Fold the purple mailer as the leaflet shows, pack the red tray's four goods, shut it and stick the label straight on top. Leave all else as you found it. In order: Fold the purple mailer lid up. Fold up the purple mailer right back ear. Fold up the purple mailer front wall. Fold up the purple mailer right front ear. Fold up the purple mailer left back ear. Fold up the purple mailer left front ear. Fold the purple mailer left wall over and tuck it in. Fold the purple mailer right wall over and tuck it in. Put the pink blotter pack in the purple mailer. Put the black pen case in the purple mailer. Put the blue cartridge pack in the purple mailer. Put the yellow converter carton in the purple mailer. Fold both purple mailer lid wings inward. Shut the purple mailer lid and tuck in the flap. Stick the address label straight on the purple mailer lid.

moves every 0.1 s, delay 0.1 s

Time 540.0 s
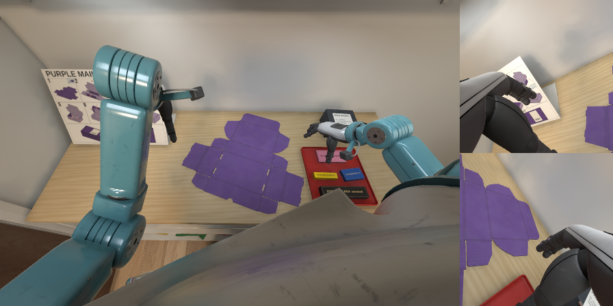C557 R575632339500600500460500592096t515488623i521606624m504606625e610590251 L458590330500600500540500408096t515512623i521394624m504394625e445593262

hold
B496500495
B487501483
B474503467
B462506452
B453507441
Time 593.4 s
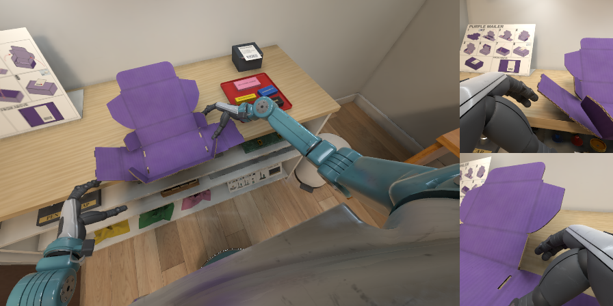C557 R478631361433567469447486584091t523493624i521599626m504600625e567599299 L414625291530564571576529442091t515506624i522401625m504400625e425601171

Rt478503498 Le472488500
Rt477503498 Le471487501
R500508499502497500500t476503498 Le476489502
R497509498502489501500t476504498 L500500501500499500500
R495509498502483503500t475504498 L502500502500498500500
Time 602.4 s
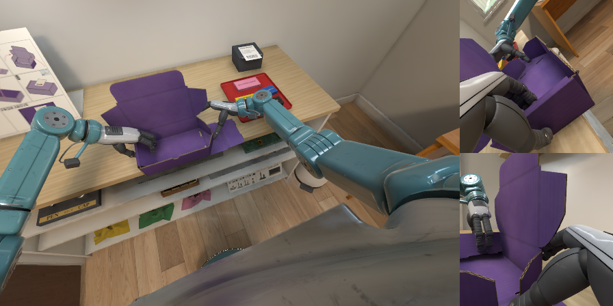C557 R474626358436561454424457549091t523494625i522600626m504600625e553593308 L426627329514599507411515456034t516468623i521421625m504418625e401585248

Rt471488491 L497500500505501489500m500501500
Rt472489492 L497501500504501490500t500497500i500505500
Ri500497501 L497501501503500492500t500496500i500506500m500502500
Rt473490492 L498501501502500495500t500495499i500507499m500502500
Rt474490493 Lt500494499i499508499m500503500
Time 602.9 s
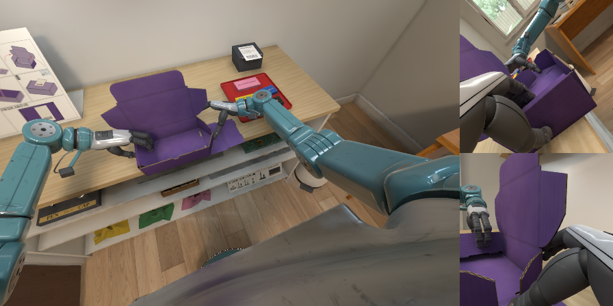C557 R474626358436561454424457549091t523494625i521600625m504600625e553593308 L425626329530594515415534459030t516466623i521422626m504420625e402587246

L500501501500500500500t500493498i499509499m500503500
Rt478489494 Lt500492498m500503500
Rt479489494 Lt500491497i500509498m500503499
Rt480488494 Lt501489496i500509498m500503499
Rt481488494 Lt501489496i500509498m500503499
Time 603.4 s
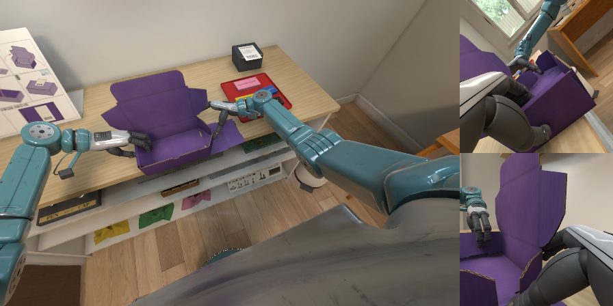C557 R475627358436561454424457548090t524495625i521600625m504600625e553593308 L425627328531594515415534459023t516464623i521427625m504424624e402587246

Rt481488494 Lt501488496
Rt482488494 L501501502501500498500t501488496i500508499m500502500
Rt483488494 L501500502501500496500t501487496i500508498m500502500
Rt483487494 L501500501502500495500t501487495i500509498m500503500
Rt484487495 L501500501502500495500t501486495i499509498m500503500
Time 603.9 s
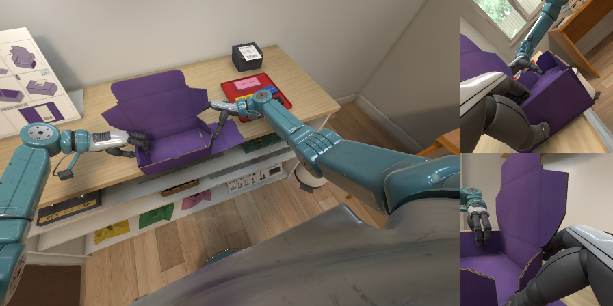C557 R475627358436561454424456548090t525495624i521600625m504600625e553593308 L425626328533593516417537459016t516460622i521431625m504427624e402588246

Rt485487495 Lt501485495i499510498m500503500
Lt501485494i499510497m500503499
Lt501484494i500511497m500503499
L503500502500501499500t502483493i500512497m500504499
Lt502482492i500513496
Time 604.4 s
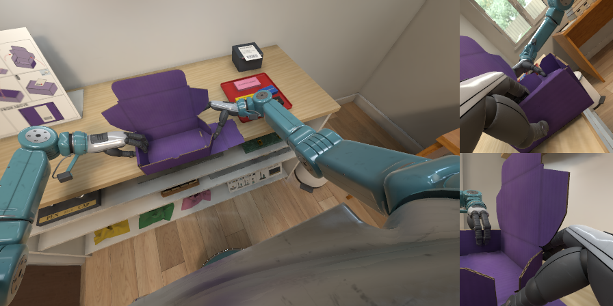C557 R475627358436561454424456548090t526495624i521599625m504600625e553593308 L424626328536591518418540460011t516458622i521433624m504430624e402588246

Lt502481491
L503500502501500499500t502480491i500514496m500504499
Ri501497501 L503500502501500497500
L502500501502500496500
L502500501502500495500
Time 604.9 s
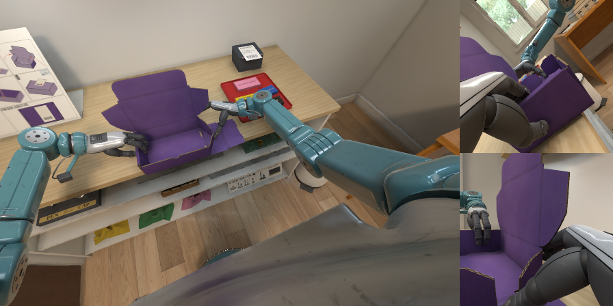C557 R475627358436561454424456548090t526495624i521600626m504600625e553593308 L424626328539590519419543460010t516457622i522433625m504431624e403588245

L502500501502500494500
hold
hold
R502510495i500498500m500501500 L504500502498501506500
R503507496t484486494i500499500 L505500503495501514500t502482492i499514495
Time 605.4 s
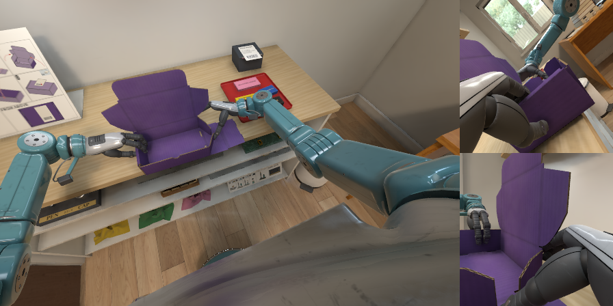C557 R475627358436561454424456548090t526494624i521599626m504600625e553593308 L424626328540590519420544460010t516457622i522433625m504431624e403588245

R504505496 L506499503493500518500
R505502498i501501501m500502500 L506500503493500518500
R505500499t485487495 L504500502493500518500t502480491i499515496m500505499
R507499501t487489496i501501500 L503501501493500517500
R522496508t488491496i501500500 L501501501496500511500
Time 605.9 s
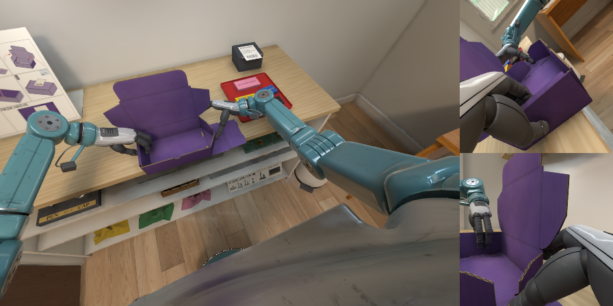C557 R476626357436562454424456547096t521488622i521601626m504602625e555594308 L426627328509599507410511457009t516458622i521434625m504432624e401585248

R538493514t492499500 Lt503478490m500505499
R542489509503502498500t494503501i500499500m500498500 L500501500499500501500
R535486499504505496500t499506503i499497500m500497500
R525485486504508493500t502506502i499496500m500496500
R517485477505510491500t502507502i500499500m501500500 Lt503477489
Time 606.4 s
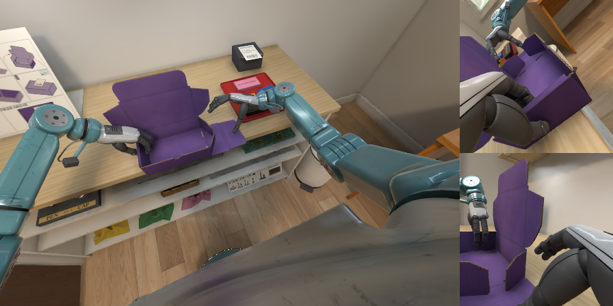C557 R494620359437568462425458551094t514490623i521598626m504599625e571596303 L425626329506600505410507457009t516458623i521435625m504433624e401584248

R508485471505510491500t501511502i500497501m500498500
R497484468506508492500t500503500i500499500m500498500
R483484467507506493500t500506500i500495500m500492500
R470485466507503494500t500502499i500493499m500495500
R462486467507501494500t500508500i500491499m500491500
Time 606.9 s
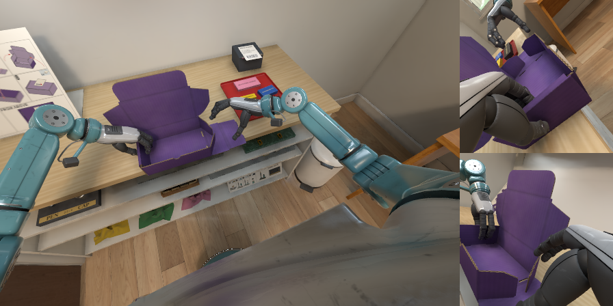C557 R490613343444580479426463556079t515499625i521593626m504593625e586598292 L425626329506600505410507457009t516458623i521435625m504433624e401584248

R460486468507501494500i500497500m500495500
R460488469506501494500t500508500i500495500m500491500
R459492470506501495500t500510500i500495500m500495500
R457497473505501496500t500511500i500489500m500491500
R456502474504501497500t500510500i500490500m500495500
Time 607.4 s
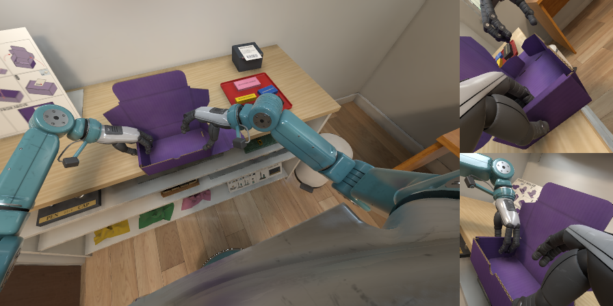C557 R469608327452587490423464553057t515512625i521583625m504584625e571603292 L426626328506600505410507457009t516458623i521435625m504433624e401584248

R456504475504500497500t500510500i500488500m500491500
R456505475504500497500t500508500i500495500m500493500
R456505476504500498500t500509500i500495500m500491500e465501499
R457506477504500498500t500503500i500495500m500495500e472494510
R465510483t500503500m500495500e478493511
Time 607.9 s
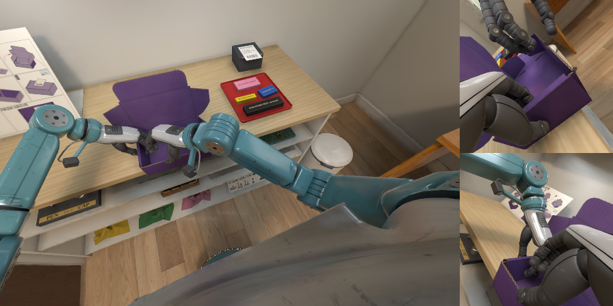C557 R446610314456590496422464551033t515524625i521571626m504572625e551605291 L426627329506600505410507457009t516458623i521435625m504433624e401584249

R475517492t500503500i500495500m500495500e484497502
R485516498500500500500t501508498i500496499m500497499e491500497
R494508500t500502500i500498500m500498500
Rt500505499i500496499m500498499
Rt501509498i500493498m500496499
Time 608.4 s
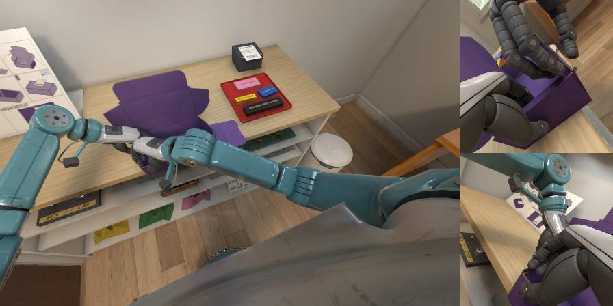C557 R438616312457590497422464551023t515529624i521566625m504567625e546605291 L425627329506600505410507457009t516458623i521435625m504433624e401584248

Rt500499500i500501500m500499500
R500501501
hold
R499502506
R499503511500501500500
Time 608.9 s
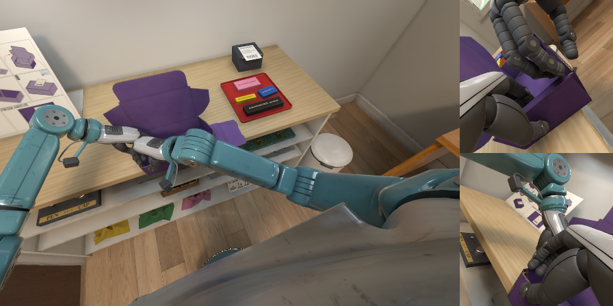C557 R438616313457590497422464551023t515528624i521566625m504566625e546605291 L425627329506600505410507457009t516458623i521435625m504433624e401584249

R498505511
R498506509t499500500 Lt503476488i499515495m501505498
R498507507
R499510507t498501500 Lm500505499
R500513506
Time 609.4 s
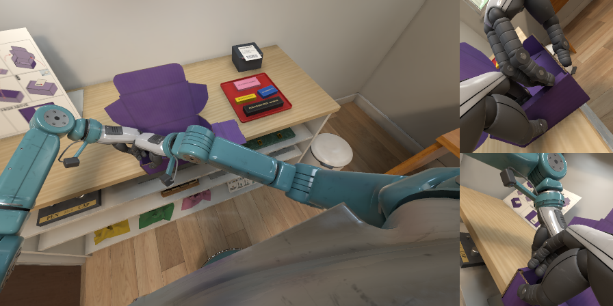C557 R437617316455589497423463551025t516526624i521567625m505565625e546604292 L425627329505600505410507456004t515454622i520436624m504434623e401584249

R502516506t498502500m499502501 L501500500t503484493i500511497m500504499
Ri499500501m499503501 Lt501494498i500504499m501501499
Rt497503500 Lt500501500i500499500m501499500
Rt497503500i499499501 Lt500501500i500499500m500498500
R501513505 Lt500502500i500498500m500498500
